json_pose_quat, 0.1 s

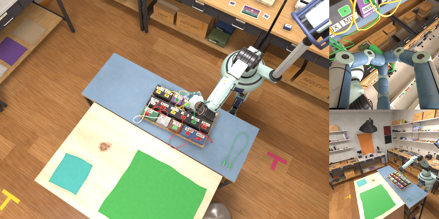R 419 -208 223, -50 -57 -65, -43 -49 76, 0, tips 0 -6 131, 8 2 135, -8 2 135. Base. Camera 1089 -24 1626, -34 -18 -92, -51 86 2
{"arm": {"position": [0.419, -0.208, 0.223], "rotation": [0.388, 0.851, -0.321, -0.148], "gripper": 0.000, "thumb": [0.000, -0.006, 0.131], "index": [0.008, 0.002, 0.135], "middle": [-0.008, 0.002, 0.135]}, "base": [0.000, 0.000, 0.000]}

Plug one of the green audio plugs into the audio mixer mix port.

{"arm": {"position": [0.408, -0.229, 0.201], "rotation": [0.391, 0.829, -0.358, -0.180], "gripper": 0.028, "thumb": [0.000, 0.012, 0.114], "index": [-0.023, -0.013, 0.098], "middle": [0.024, -0.014, 0.098]}}
